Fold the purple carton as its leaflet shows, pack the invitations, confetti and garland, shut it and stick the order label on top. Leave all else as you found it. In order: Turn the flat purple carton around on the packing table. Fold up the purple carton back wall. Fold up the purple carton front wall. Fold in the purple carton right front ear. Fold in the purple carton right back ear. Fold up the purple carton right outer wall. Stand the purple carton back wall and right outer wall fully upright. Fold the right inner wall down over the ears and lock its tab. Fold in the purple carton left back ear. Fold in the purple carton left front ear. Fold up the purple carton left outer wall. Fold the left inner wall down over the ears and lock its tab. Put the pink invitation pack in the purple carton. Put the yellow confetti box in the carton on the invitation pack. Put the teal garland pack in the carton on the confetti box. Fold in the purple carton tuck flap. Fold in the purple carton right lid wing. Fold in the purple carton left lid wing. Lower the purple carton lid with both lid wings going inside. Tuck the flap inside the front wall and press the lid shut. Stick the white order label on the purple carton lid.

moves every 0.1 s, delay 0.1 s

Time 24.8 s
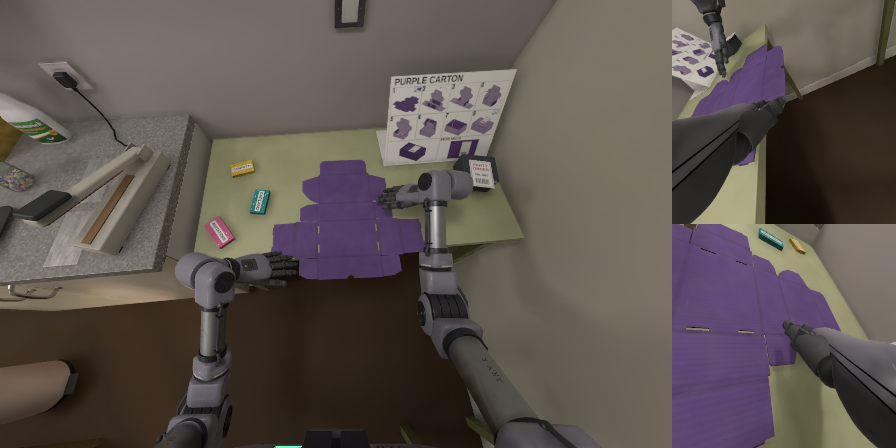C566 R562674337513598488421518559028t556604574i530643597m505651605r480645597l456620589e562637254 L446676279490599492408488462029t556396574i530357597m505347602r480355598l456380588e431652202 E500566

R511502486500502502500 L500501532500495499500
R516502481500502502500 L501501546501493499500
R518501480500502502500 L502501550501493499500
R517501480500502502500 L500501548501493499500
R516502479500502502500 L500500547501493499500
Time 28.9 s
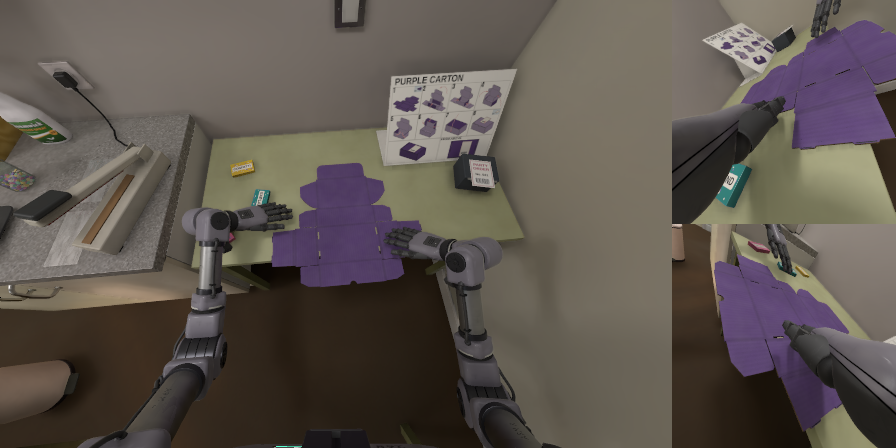C566 R562676295496600494424501565029t555604574i530643597m505653602r480645597l456620588e581649207 L442680324512599501417511445029t556396574i530357597m505347602r480355598l456380588e425645234 E500566

R474502456502501507500 L493511531506501491500
R475503457502501506500 L498513530505502492500
R476506459502501506500 L503515530505501494500
R481517462502500505500 L505517531505501495500
R488527468501500504500 L506517528504501495500
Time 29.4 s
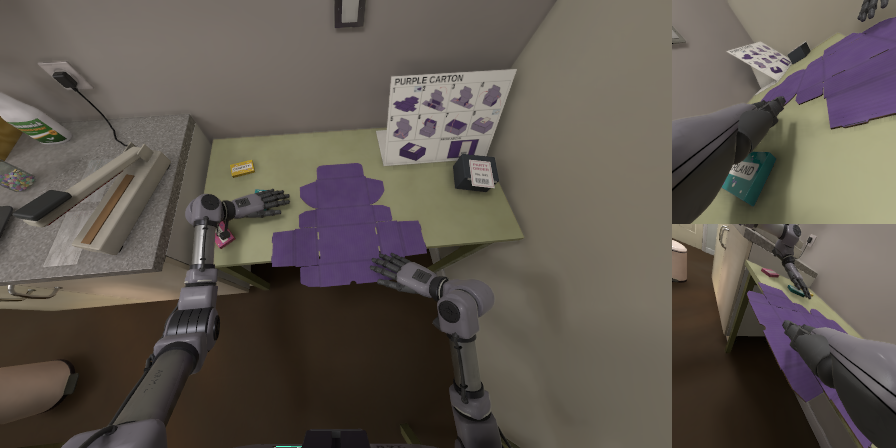C566 R548678273485599498425490565029t555604574i530643597m505653602r480645597l456620588e573648181 L440686341527596510419529448029t556396574i530357597m505347602r480355598l456380588e423637248 E500566

R495522482 L504510518
R498509495 L502503507
hold
R500500500500500500500
hold
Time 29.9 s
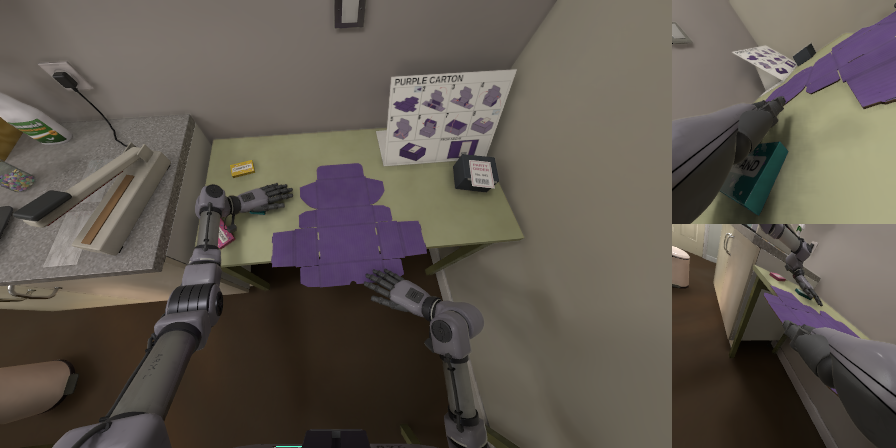C566 R544686264481598499426486565029t556604574i530643597m505653602r480645597l456620588e569645170 L442690349532594513420534450029t556396574i530357597m505347602r480355598l456380588e425631258 E500566

hold
hold
R501500501 L500501499
hold
L500500499
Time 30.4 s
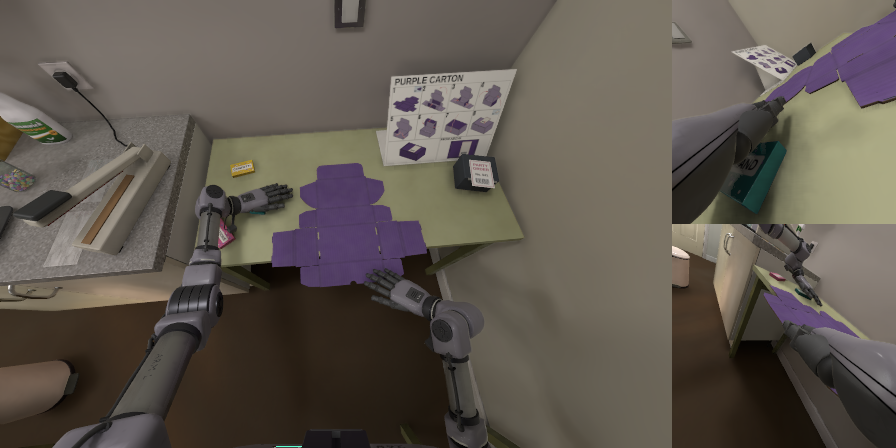C566 R545685265481598500426486565029t556604574i530643597m505653602r480645597l456620588e569645171 L442691348532594513420534450029t556396574i530357597m505347602r480355598l456380588e425631258 E500566

hold
hold
R500505500
R500511500
R500515500
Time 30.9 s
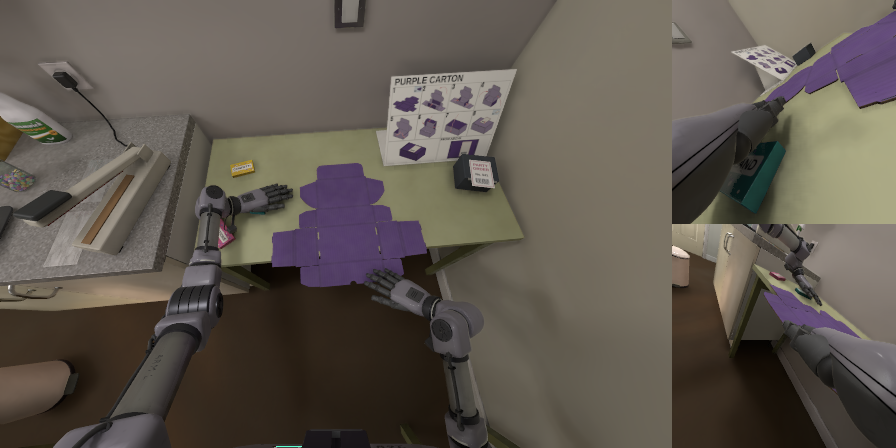C566 R545687265481598500426486565029t555604574i530643597m505653602r480645597l456620588e569645171 L442690348532594513420534450029t556396574i530357597m505347602r480355598l456380588e425631258 E500566

R499514500
R500515500
R500514500 L503500501500501500500
R500509500 L517501504501502499500
R500504499 L534501507502503499500
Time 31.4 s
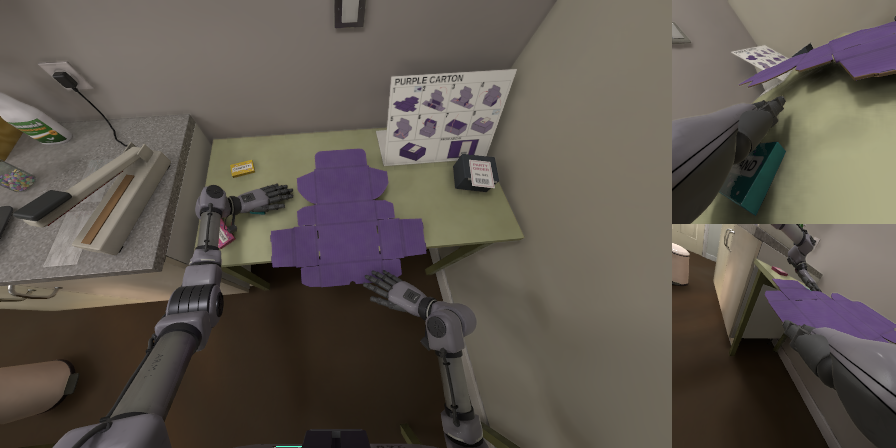C566 R545694265481598500426486565029t555604574i530643597m505653602r480646596l456620588e568646171 L443690348532594513420534451029t556396574i530357597m505347602r480355598l456380588e425631258 E500566

Rr500498502 L544502508502503499500
L546502509501503499500
L544502509501503499500
Rr500498502 L543500509502504499500
L538498508505505497500
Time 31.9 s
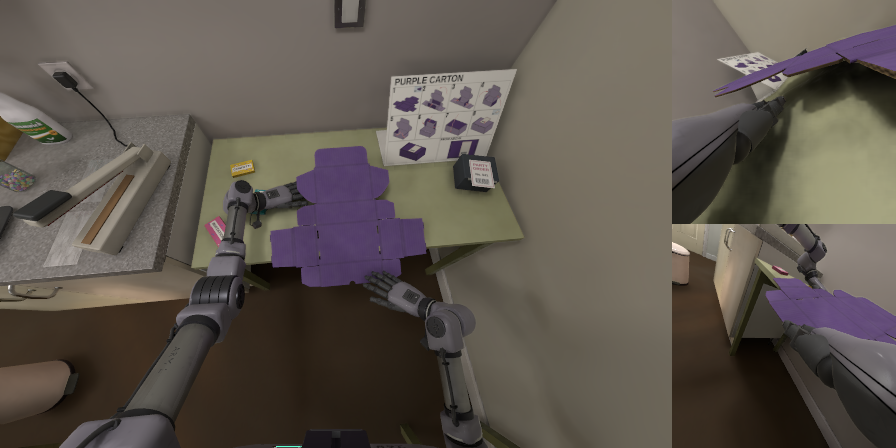C566 R545694265481598500426486565029t555604574i530643597m505653602r480645597l456620588e568645171 L465691353535593513418537456029t556396574i530357597m505347602r480355598l456380588e437629263 E500566

R500500500 L532495507508506496500
Rr500498502 L521491507511507495500
R499497501r500498503 L510490506512507495500
R498481505 L503493504509504496500
R496465512500499500500r500499501
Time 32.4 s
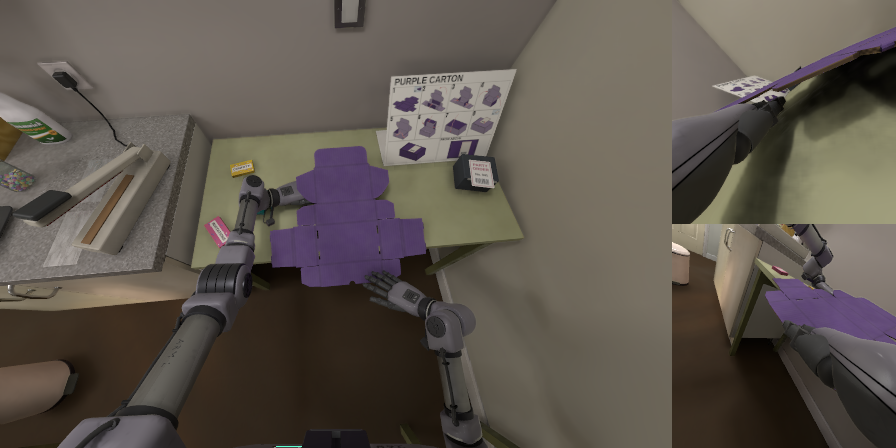C566 R545693265481598500426486565029t556604574i530643597m505653602r480643599l456620588e568646171 L477688357543587524417549473029t556396574i530357597m505347602r480355598l456380588e442624268 E500566

R491467524502498501500r500501499
R484480535503496502500r500502498
R477490543503495503500 L499499501
R475494545503494503500
R477496544503494502500
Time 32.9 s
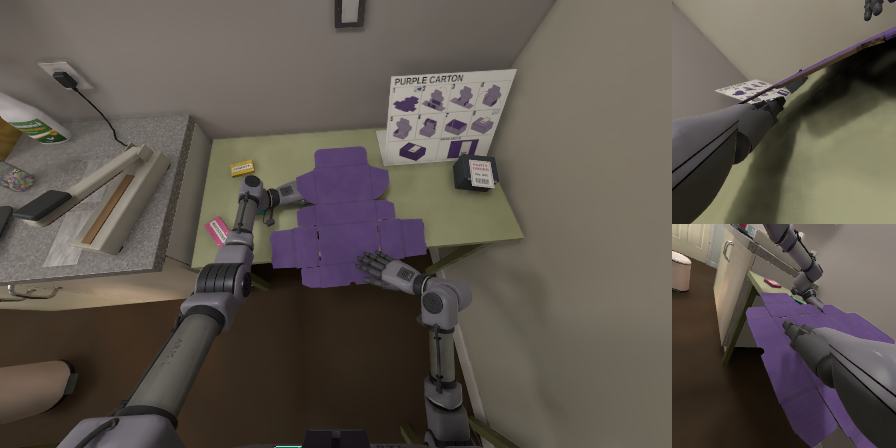C566 R537681281478598502422481560029t556604574i530643597m505653602r480645598l456620588e560651186 L477687357544586525418550473029t556396574i530357597m505347602r480355598l456380588e442624269 E500566

R479499542504494502500
R482512536503495502500
R487525528502497502500
R493528515
R498525505501500500500r500501499
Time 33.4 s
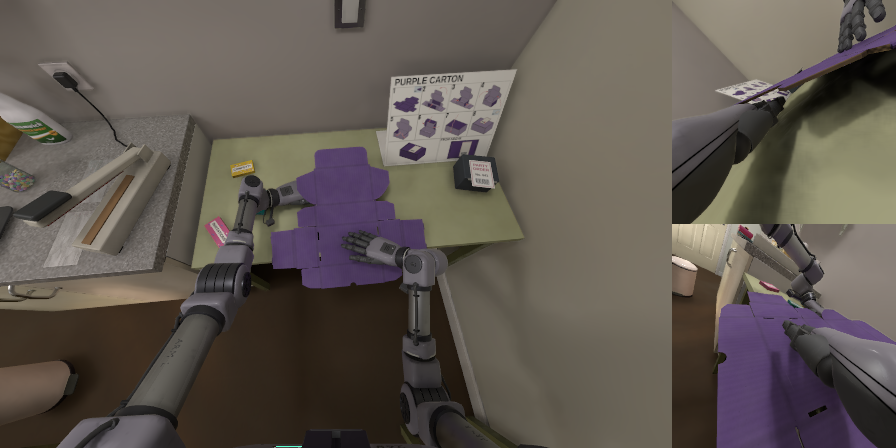C566 R528687299474597505418476552029t555604574i530643597m505653602r480645597l456620588e551652207 L477687357544586525418550473029t556396574i530357597m505347602r480355598l456380588e442624269 E500566

R500523500r500500499
R500523499m500500501l500501498
R500517498m500499502l500501498
Rr500497503
Rm500496506r501495507
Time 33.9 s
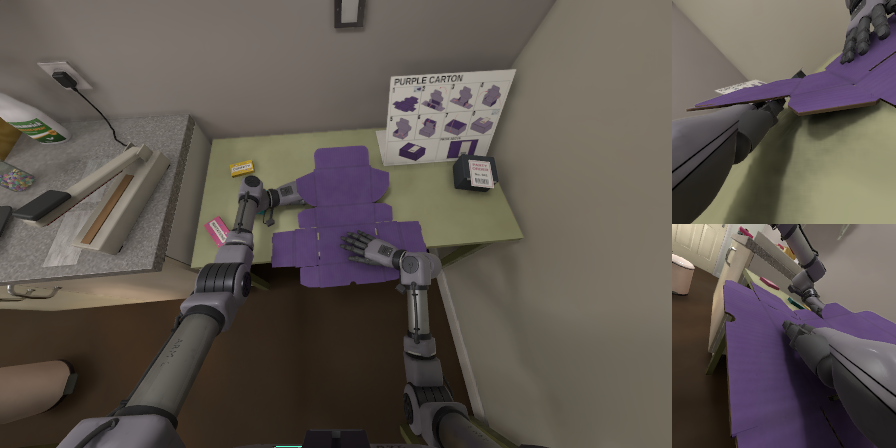C566 R528693301472596509419471551033t555604574i531645594m505658596r479649592l455623584e552653207 L478688357544586525418550473029t556396574i530357597m505347602r480355598l456380588e441624269 E500566

Rm500495506r501494508l500500499
Ri500497504m500495507l500499500 L500498499500501501500
Rm500494507l500499499 L503493496501507503500
Rm500494508r501493508l500499499 L506486491503512504500
Ri499496505m500493508r501493509l500501498 L507479489503514503500
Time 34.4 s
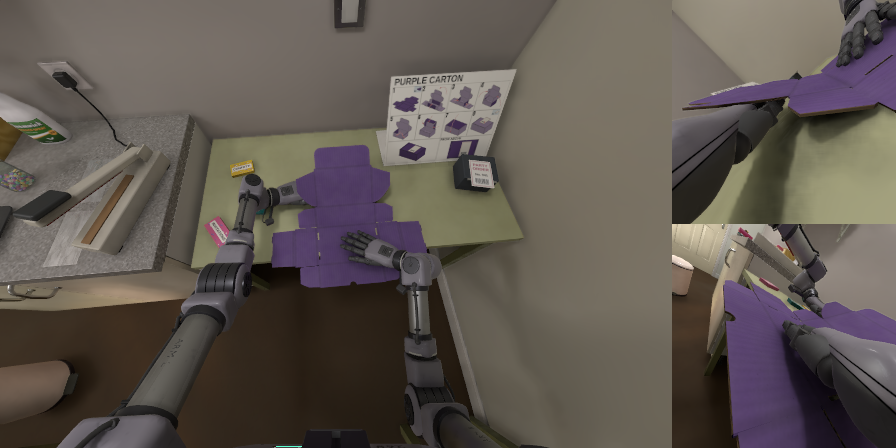C566 R527693301471595510419470551032t556604574i531645595m505657597r479648593l455623584e553653206 L478686356544587524415548479029t554396575i530357597m505347602r480355598l456380588e442624269 E500566

Rm500493508r501492509l500501497 L507479485501513502500
Ri499496504m500493508r501491510l500502496 L508482481500509501500
Rm500492509l500502496 L509488475500505501500t503500499
R501510496m500491510r501491510l499503494 L506495469500503502500
Rm500490510r501490510l499503494 L504499467499503503500t505501499
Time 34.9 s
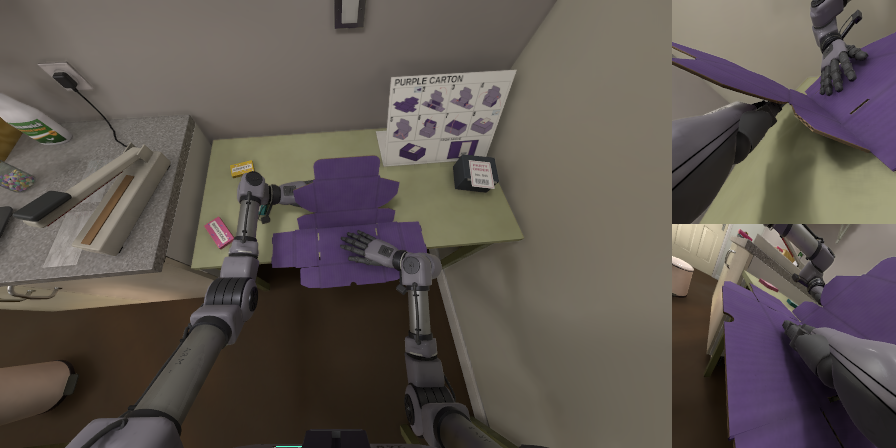C566 R527693301471595510419470550031t555604574i530644596m505656599r480647595l455623584e553653206 L482677346544588519411546494028t553395574i530357597m505347602r480355598l456380588e444631262 E500566

Ri500496503m500489511r501490511l500502497 L501504468499502504500t504501500l499498497
Rm500489511r501490511l500500499 L500510470498501505500
Ri499496504r501490511l500500501 L499515470497500507500t505502500
Ri500499502r501489511 L499517473496498508500t507503500
L498512483t508503500
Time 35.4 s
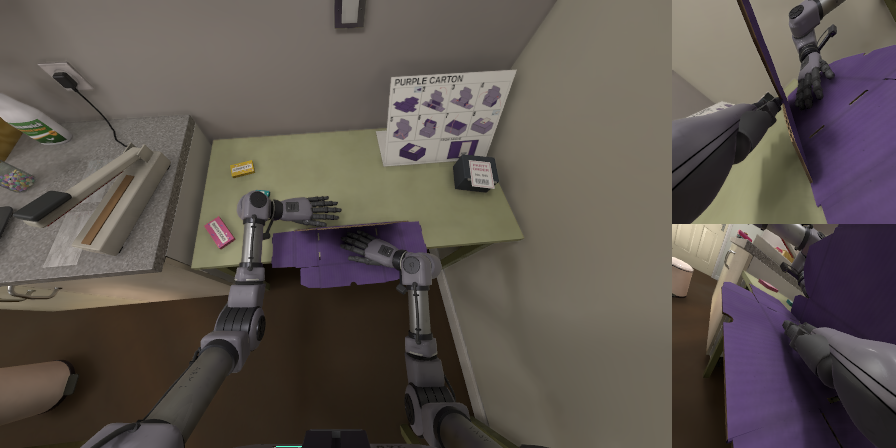C566 R527693301470595510419469550030t556604574i530642597m505655600r480646596l455624584e553653206 L483681331536592514407537494028t552394574i530357597m505347602r480355598l456380588e447641247 E500566

Ri500498503m500489511l500499501 Lt508503501
Ri499496504r501488512l500498502 L499501499
Ri500497504m500489512 Lt506503500
Rm500489512 Lt506503500
Rm500488512 Lt505502500
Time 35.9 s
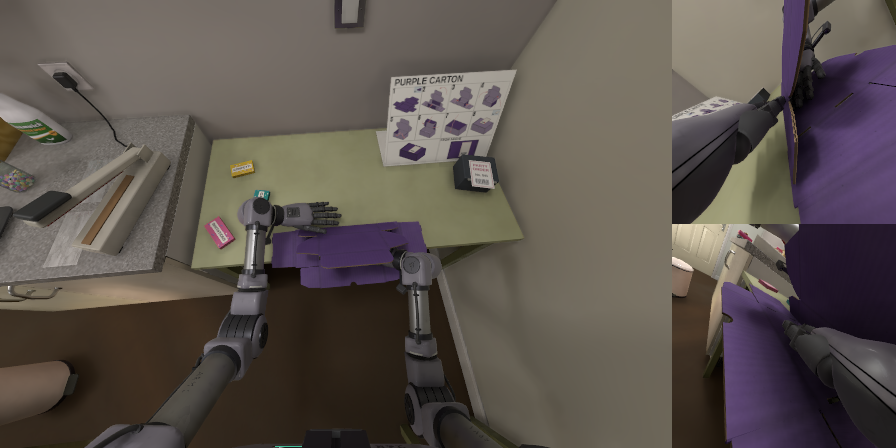C566 R527693301470595510419469550030t556604574i530643597m505654600r480646596l456622585e553653206 L482683328533593513407535492030t556397574i530357597m505347602r480355598l456380588e449643243 E500566

Rm500488512r501488512
Ri500498502m500488513
Lt503501500
hold
Rm500487512r501488512
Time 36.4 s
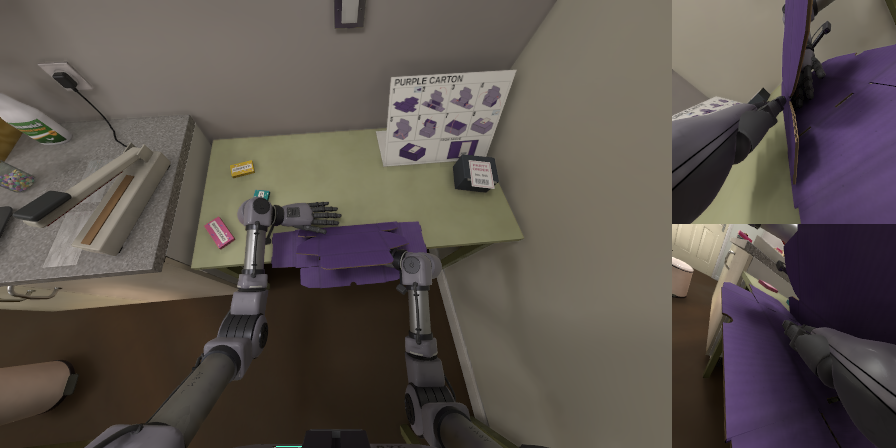C566 R527693301470595511419469550030t556604574i530643598m505654601r480645597l456622585e553653206 L482683328533593513407535492030t557397575i530357597m505347602r480355598l456380588e449643243 E500566

Rm500486513 Lt504502499
Ri500499501m500487512 Lt504501499
Rr502488512 Lt503501499
Lt503501500
Ri500499500 Lt502501500
hold
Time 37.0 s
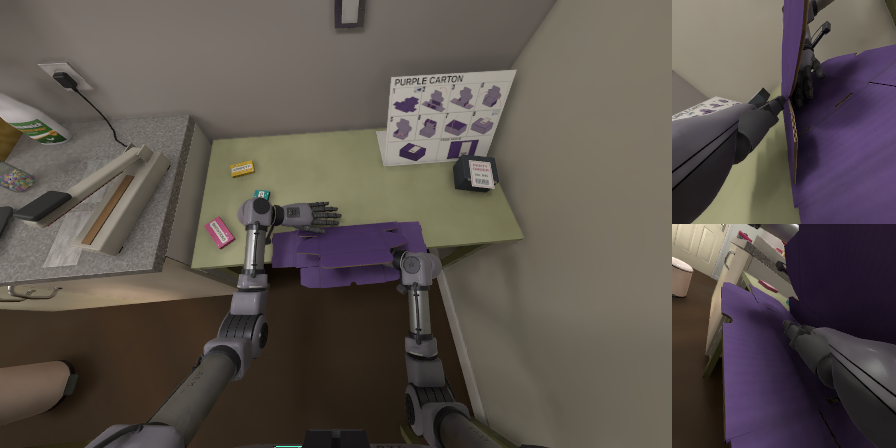C566 R527693301470595511419469550029t556604574i530642598m505654601r480645597l456622585e553653206 L482683328533593513407535492030t556396574i530357597m505347602r480355598l456380588e449643243 E500566

hold
Ri500498502r502487512
Ri500499502 L500500500t502501500
Rm500487513 L501495506502502498500
Ri500498502 L502490514503503495500t503501500
Ri500500501 L501488519504502494500t504502500
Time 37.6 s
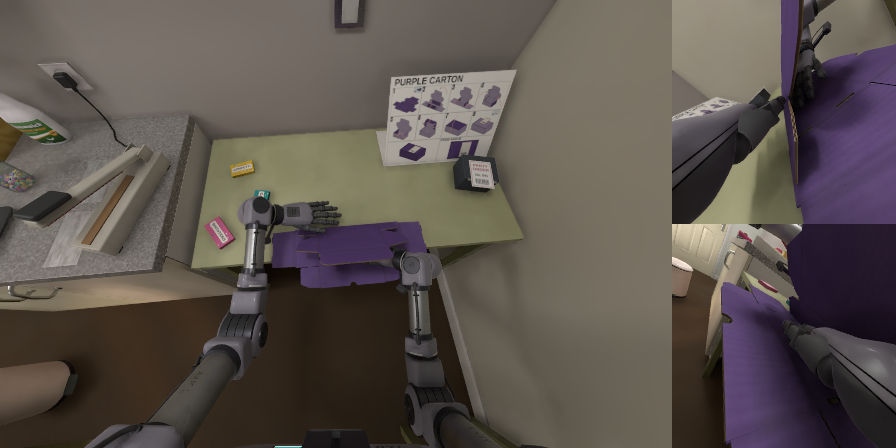C566 R527693301470595511419469550029t556604574i530642598m505654601r480645597l456622585e553653206 L482682329535593514407536493030t556397574i530357597m505347602r480355598l456379587e448643245 E500566

L500489521503500495500
Ri500501500 L499492521502499496500t502501500
L498495523501499496500t499499500
Ri499496504 L498500523501498496500t498499500
Ri500500499 L497503523501497497500t495498500
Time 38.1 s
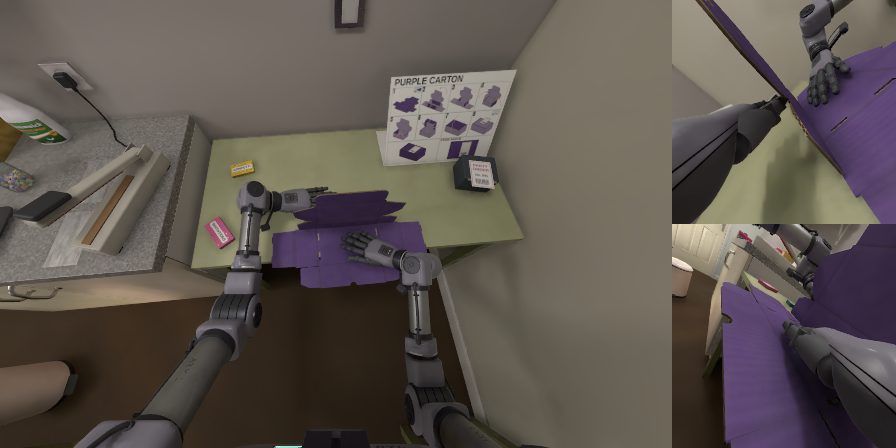C566 R527693301470595511419469550029t556604574i530643598m505654602r480645597l456622585e553653206 L483677341543589517410544496031t559398574i530357597m505347602r480355598l456379587e445636255 E500566

L496508521500495499500t498499500
Ri500502497m500487512 L496510520500495500500
L497508512
Ri500501497 L499503504
Ri500501496
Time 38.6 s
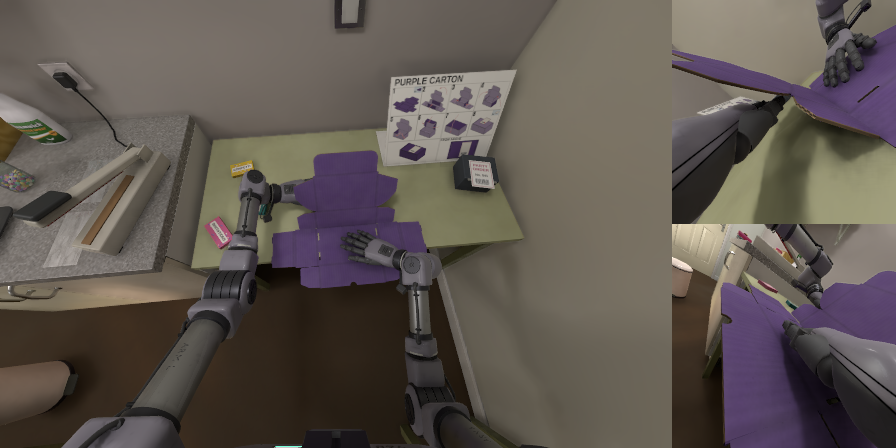C566 R527693301470595511419469550029t556604574i530642599m505653602r480644598l456622585e553653206 L482680352544587520412547490029t556396574i530357597m505347602r480355598l456379587e444627266 E500566

Rr501489512
hold
Ri500500501
Ri500501501r502485514
Rr502484515 L499501498
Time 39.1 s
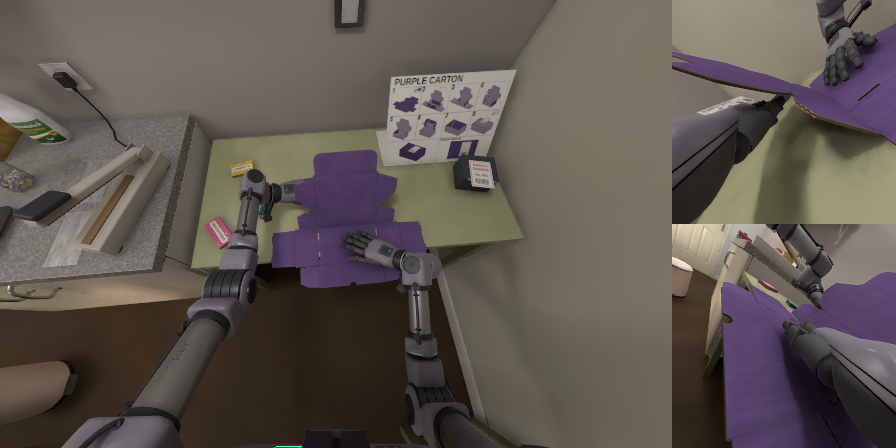C566 R527693301470595511419469550030t556604574i530643595m505654601r480645597l456622585e553653206 L482680352544587520412547491029t556396574i530357597m505347602r480355598l456379587e444627266 E500566

Rr502485514
Rr502486512
hold
Rr502488511
R501509497 L498501499
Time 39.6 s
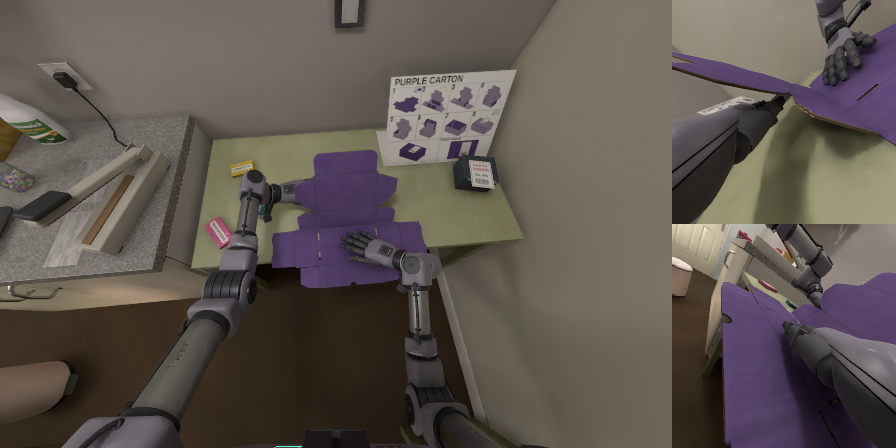C566 R527693301470595511419469550030t556604574i530644596m505653602r480644598l456622585e553653206 L481680352544587521412547491029t556396574i530357597m505347602r480355598l456379587e444627265 E500566

R497502501 L495502501
R495495504 L492502503
R494489506m500488511 L491502505500499500500
R495485505m500490508r501492507 L491502505
R497482502m500491507r501494505 L491502504
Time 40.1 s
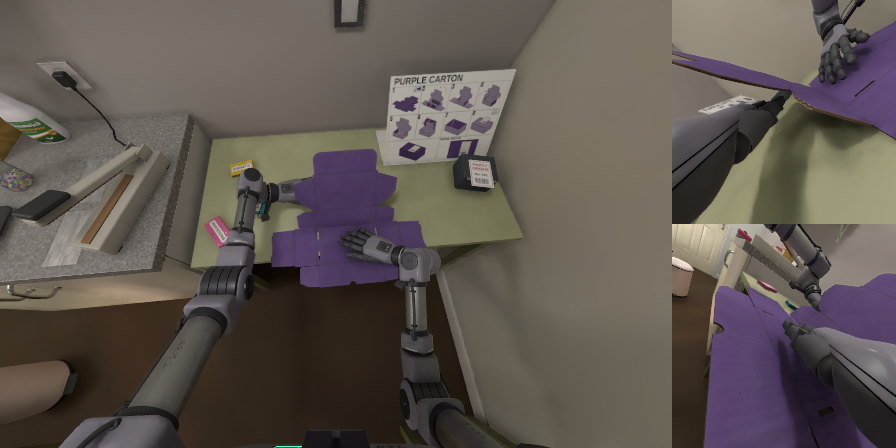C566 R526689303472596509419471551026t556604574i530644596m505645610r481636606l456622585e550652209 L479681353544587521412547490029t556396574i530357597m505347602r480355598l456379587e442625268 E500566

R502483498m500496503r500505496 L482499501499498502500
R509489492499501499500m500508493r499509493 L467496493496495504500
R513495487m500513489r499509492 L456494486493492506500
R514498485500502500500r499506493 L452493484492490506500
R514497487m500507494 L451492486492490506500
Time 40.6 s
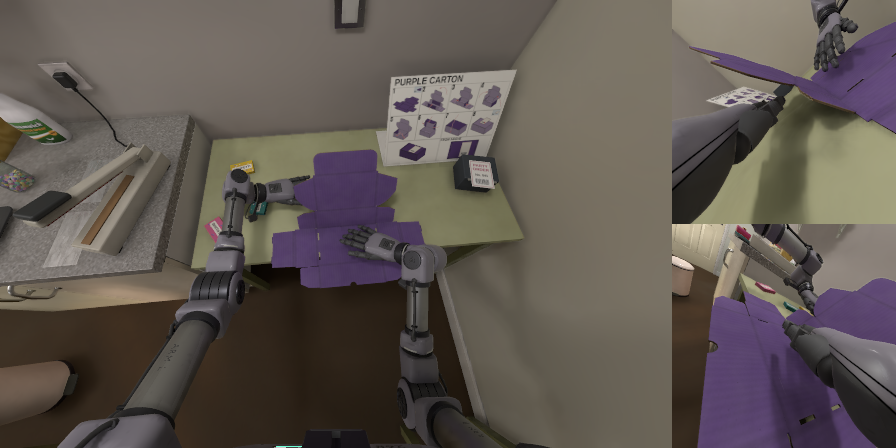C566 R528682301474596506419475553026t555604574i530644596m505646609r480640603l456622585e550652209 L466680351538590519411542482029t556396574i530357597m505347602r480355598l456379587e436629263 E500566

R514496488501502500500m500504496r500503496 L451491487492490506500
R514497488 L456490483493490506500
R514497487500501500500 L463488474493490506500
R514497486500501500500 L477488464495492505500
R515497486501502500500 L493486456497494503500
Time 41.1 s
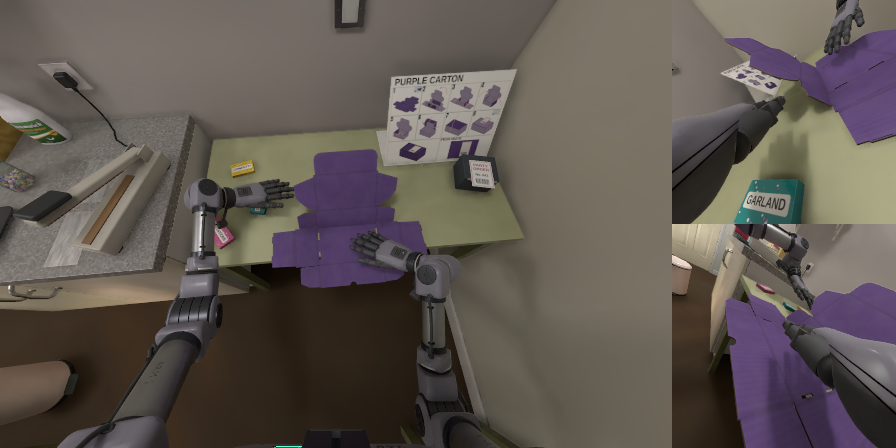C566 R535681294474596508420474555029t555604574i530644596m505653602r480644597l456622585e559653201 L442675342525596512412528461029t556396574i530357597m505347602r480355598l456379587e423636251 E500566

R515498487 L505485451498495502500
R514497487500502500500 L509485449499496501500
R514496488 L509485450499496501500
R513497487501501500500 L508485451499496501500
R514497487501501500500 L515487457498498502500
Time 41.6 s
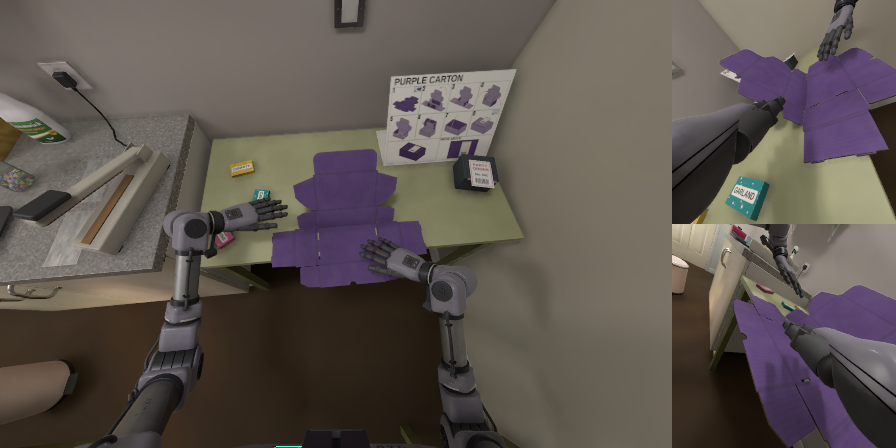C566 R542679287475596509422474557029t555604574i530644596m505653602r480644597l456622585e571651192 L442667318519597512415523452029t556396574i530357597m505347602r480355598l456379587e413644224 E500566

R515497487501502500500 L527492466497502502500
R515497489 L540499482497507503500
R515497489501501500500 L549504496496512504500
R515496488501501500500 L552507504496515504500
R514496488501502501500 L553508506496515504500
